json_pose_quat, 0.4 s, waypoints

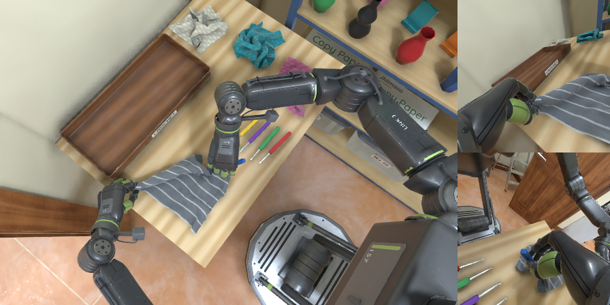R 478 -62 84, 0 1 -100, -50 87 1, 7, tips 17 37 123, 21 60 125, 4 57 124, -13 54 121, -28 56 110. L 653 155 48, 0 -40 -92, -77 59 -26, 0, tips 16 -44 122, 21 -57 125, 4 -54 124, -12 -52 122, -27 -54 109. Base. Camera 375 97 933, 14 -21 -97, -81 -59 1
{"right": {"position": [0.478, -0.062, 0.084], "rotation": [0.001, -0.257, 0.966, 0.004], "gripper": 0.007, "thumb": [0.017, 0.037, 0.123], "index": [0.021, 0.060, 0.125], "middle": [0.004, 0.057, 0.124], "ring": [-0.013, 0.054, 0.121], "little": [-0.028, 0.056, 0.110]}, "left": {"position": [0.653, 0.155, 0.048], "rotation": [0.088, 0.413, -0.887, 0.185], "gripper": 0.000, "thumb": [0.016, -0.044, 0.122], "index": [0.021, -0.057, 0.125], "middle": [0.004, -0.054, 0.124], "ring": [-0.012, -0.052, 0.122], "little": [-0.027, -0.054, 0.109]}, "base": [0.000, 0.000, 0.000]}

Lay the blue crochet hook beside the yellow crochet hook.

{"right": {"position": [0.472, -0.066, 0.084], "rotation": [0.001, -0.256, 0.967, 0.004], "gripper": 0.000, "thumb": [0.017, 0.043, 0.121], "index": [0.021, 0.055, 0.123], "ring": [-0.013, 0.055, 0.121]}, "left": {"position": [0.653, 0.156, 0.049], "rotation": [0.090, 0.419, -0.885, 0.182], "thumb": [0.017, -0.051, 0.119], "index": [0.020, -0.051, 0.123], "middle": [0.004, -0.053, 0.123], "ring": [-0.012, -0.053, 0.122], "little": [-0.027, -0.053, 0.109]}, "base": [0.000, -0.001, 0.000]}
